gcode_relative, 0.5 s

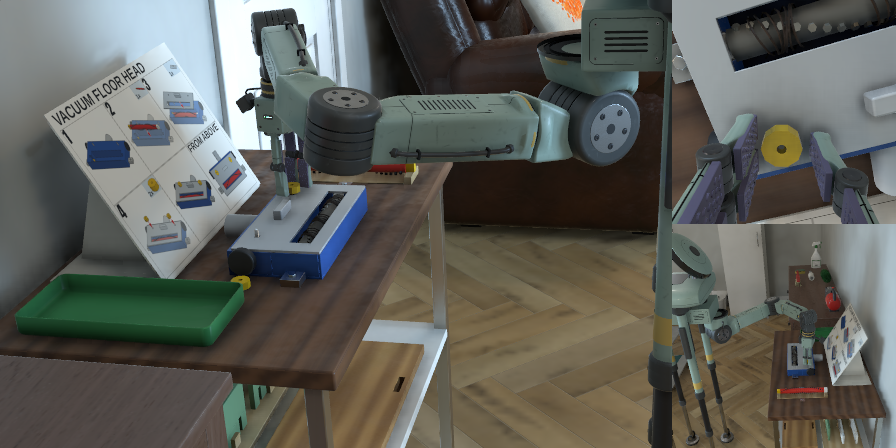R 704 -97 69, 0 0 -100, 28 96 0, 36. Base. Camera 123 1524 696, 28 -88 -38, -96 -27 -8

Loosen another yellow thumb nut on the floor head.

G91 G1 X-0.4 Y0.2 Z-0.2 A0.1 B0.1 C-1.7 S0.9
